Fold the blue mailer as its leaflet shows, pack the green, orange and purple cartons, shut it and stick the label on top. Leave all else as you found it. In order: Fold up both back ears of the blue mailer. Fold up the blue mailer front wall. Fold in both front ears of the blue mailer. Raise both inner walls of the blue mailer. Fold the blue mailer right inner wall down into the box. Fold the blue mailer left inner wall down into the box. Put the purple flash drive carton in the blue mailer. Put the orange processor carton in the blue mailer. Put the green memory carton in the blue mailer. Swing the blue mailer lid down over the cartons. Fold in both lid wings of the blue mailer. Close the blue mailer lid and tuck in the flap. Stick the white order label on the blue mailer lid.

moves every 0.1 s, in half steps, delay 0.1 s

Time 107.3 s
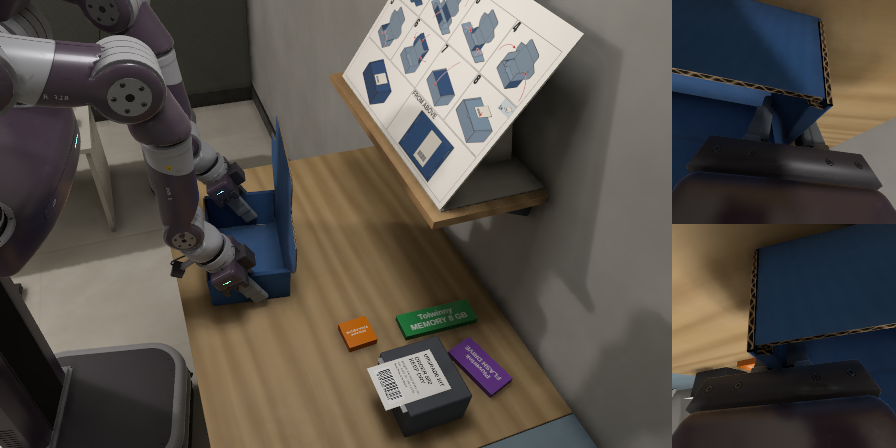C544 R476704416548587510480500598013e440585407 L467700471550586509480502598028e419584469

L496500511503498501492
L497498508
L498498505504500500493
L498496505
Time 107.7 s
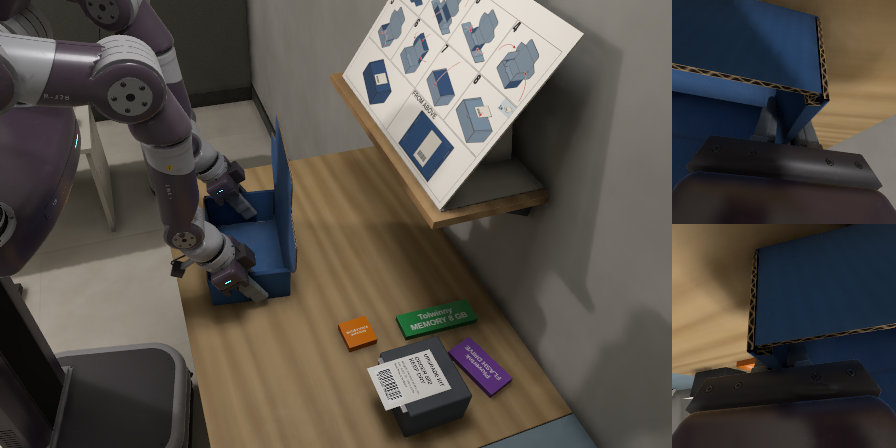C544 R476704416548587511479500598013e440585407 L467699472550586509480502598019e419583469

L498498505503500503493
L499500503
L499502503504500500492
hold
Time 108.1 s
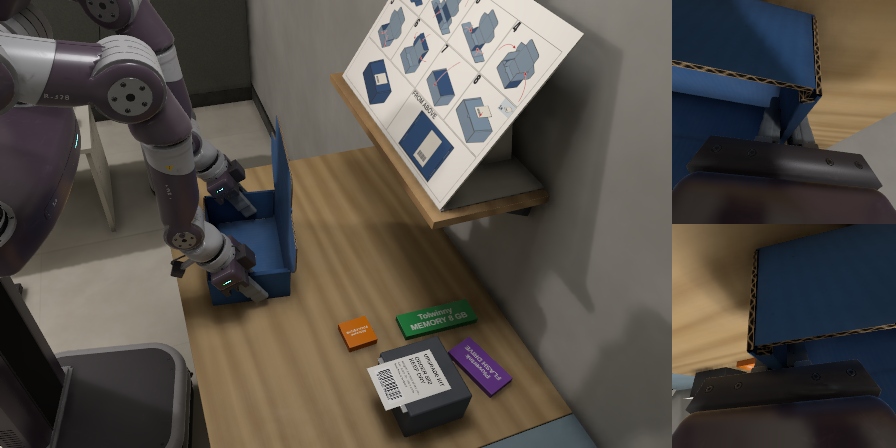C544 R476704416548587510480500598013e440585407 L467699473549586509480501598014e419583469

L500502500
L499502498
hold
hold
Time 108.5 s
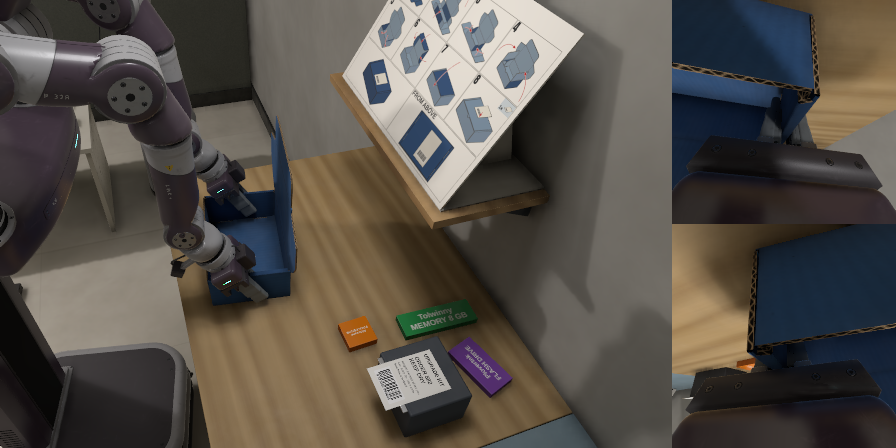C544 R476704416548587510480500598013e440585407 L467699473549586510480500598013e419583469

L500504500500500500506
L499506503
L499510503
L499514503
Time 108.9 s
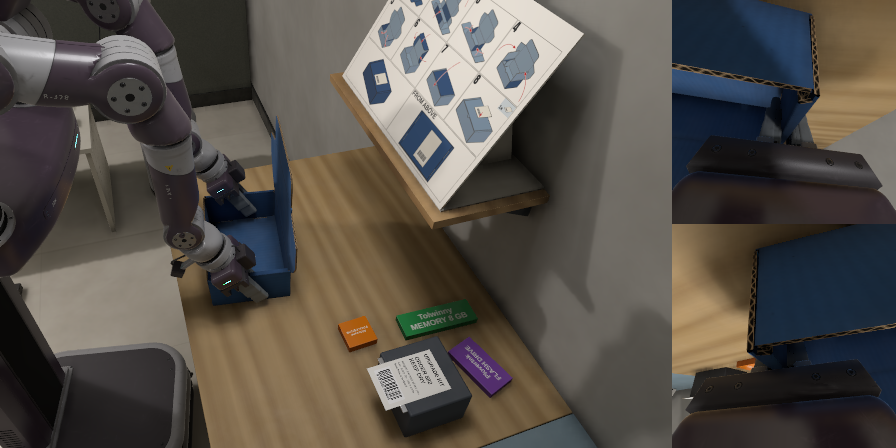C544 R476704416548587510480500598013e440585407 L467699473549586510480500598014e419583469

L498518501
L498522501500498500506
L498526501
L498522501
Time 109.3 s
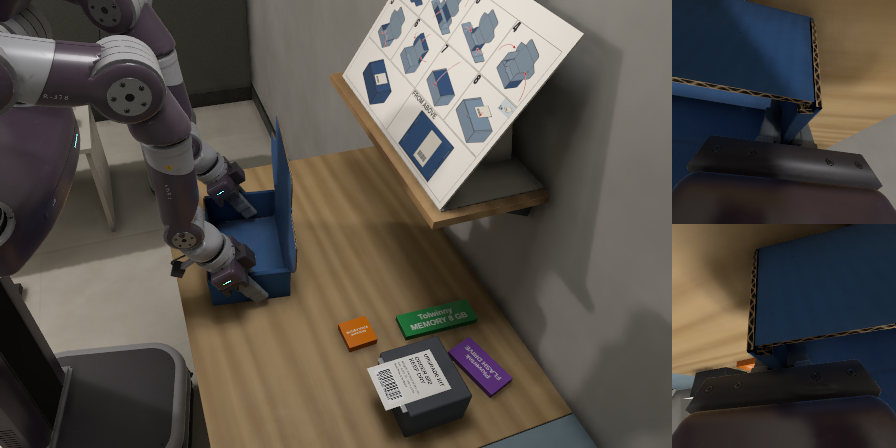C544 R476704416548587510480500598013e440585407 L467701473550586510480500598014e420585469

L499518503
hold
hold
R502504499500500500517 L499506498500500500516
R503496501 L500496496
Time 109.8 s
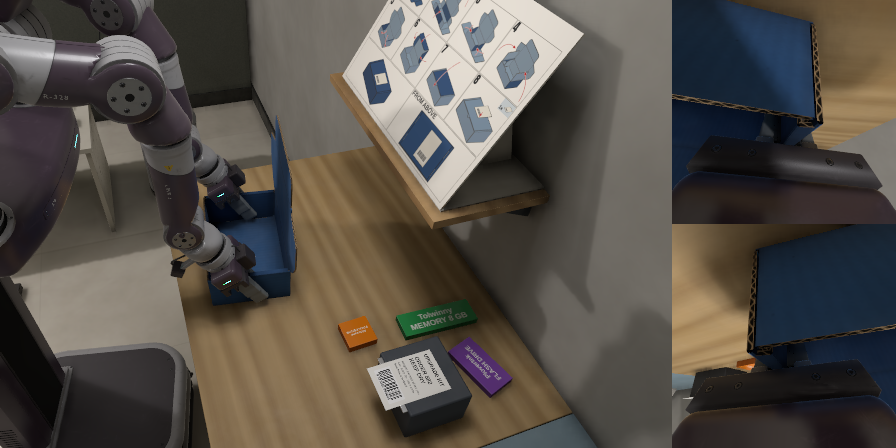C544 R476704416548587510480500598013e440585407 L467702473550586510479500598014e420586469

R503474501 L500474496
R503448501501500497500 L499446498
R497420499 L496420500
R493406499 L496406500500502500500
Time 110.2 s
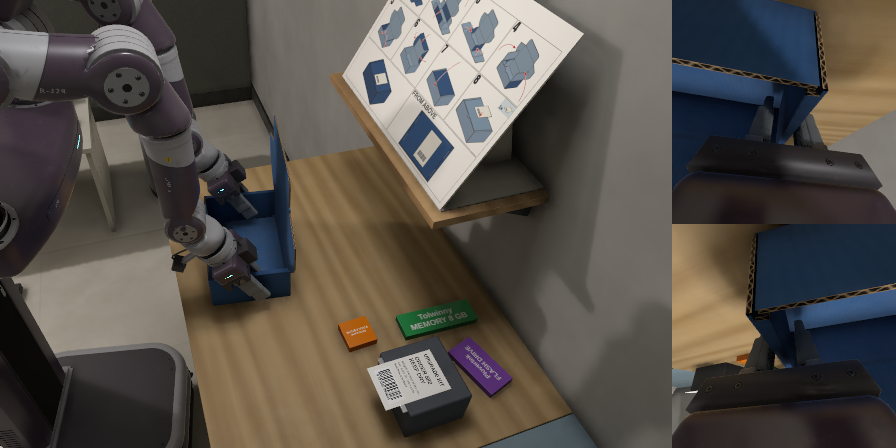C544 R477696416548587510480500598030e437575405 L467695472549586510479500598030e417576469

R487412495500494500500 L488412499499516503500
R481424491500486500500 L479424497500530504500
R478430490498482501500 L474430496501538506500
R471432485497486508500 L466432502500528513500
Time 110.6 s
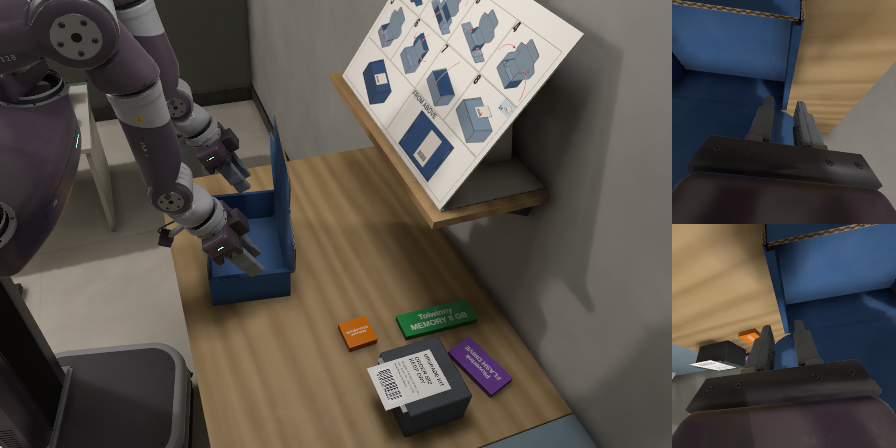C544 R474678415548587514473500596030e428558400 L464676472549587502495500600030e404561473

R463436477496496515500 L453434508500510524500
R456438472494502520500 L450434510501500530500
R461448472494502520500 L454444510502498528500
R472462478494502516500 L465460510501498522500
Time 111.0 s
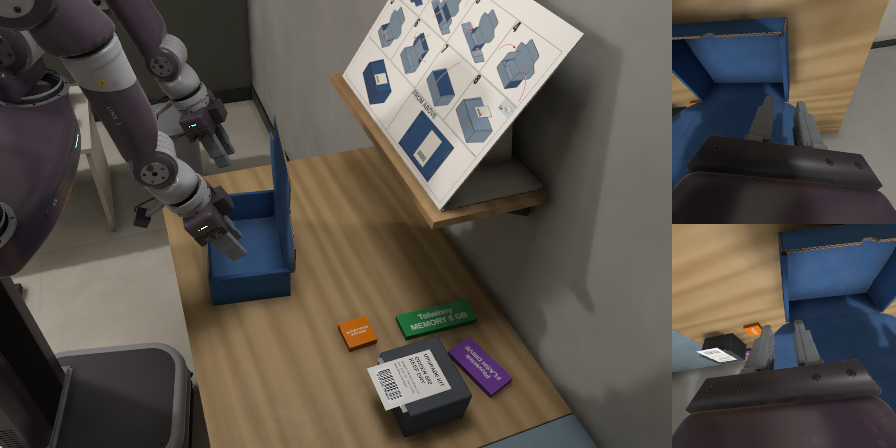C544 R466664410538592513470499595030e417545394 L454661473534594499503500600030e394550475

R484476483496504511500 L477474506500498515500
R487480486498504510500 L481480507501498513500
R487480486498504510500 L481480507501498511500
R486480484498504510500 L481480507501498511500
